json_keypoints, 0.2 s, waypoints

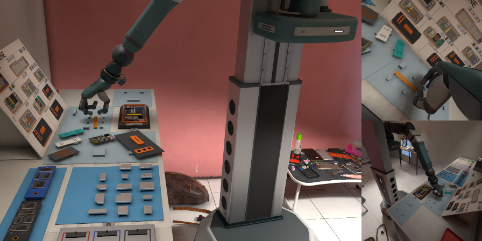R -68 -676 20, -3 6 -100, -14 -99 -5, 6, tips 18 32 106, 18 62 108, 6 43 74. Base. Camera 1231 -759 527, -88 27 -38, 28 96 3
{"arm": {"points": [-63.9, -682.5, 139.3, -66.1, -662.8, 20.2, -69.9, -688.6, 18.9], "thumb": [17.7, 31.5, 106.3], "index": [17.8, 62.4, 108.0], "middle": [5.8, 42.9, 74.3]}, "base": [0.0, 0.0, 0.000]}

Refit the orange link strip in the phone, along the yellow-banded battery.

{"arm": {"points": [-58.3, -683.3, 130.1, -62.0, -663.7, 11.0, -65.3, -690.0, 9.7], "thumb": [17.7, 31.4, 106.6], "index": [17.6, 62.2, 107.9], "middle": [6.2, 43.2, 73.8]}}
